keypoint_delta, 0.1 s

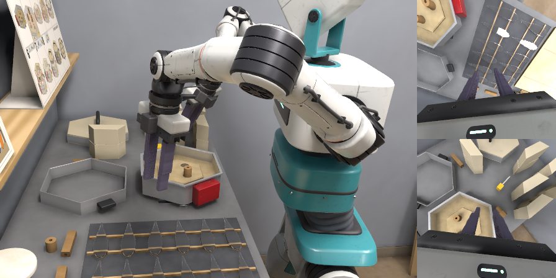R -48 476 1170, -37 89 26, 58 0 82, 38. L -89 445 775, -9 100 -2, 64 5 -76, 44. Base. Camera 1493, 3 40 92, 100 -7 0

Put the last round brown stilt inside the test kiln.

R477481563520510487520509487 L451531494482498492494497502 B500500500
